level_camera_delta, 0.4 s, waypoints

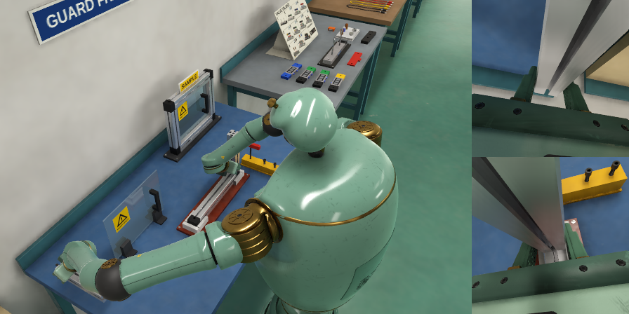R -20 1120 1228, 35 67 65, 88 1 -48, 40. L -559 1118 721, -50 82 28, -49 0 -87, 40. Base. Camera 1201, 0 66 75, 100 1 0

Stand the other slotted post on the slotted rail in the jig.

R500502499500500500524 L517497499505496494490 B500500500
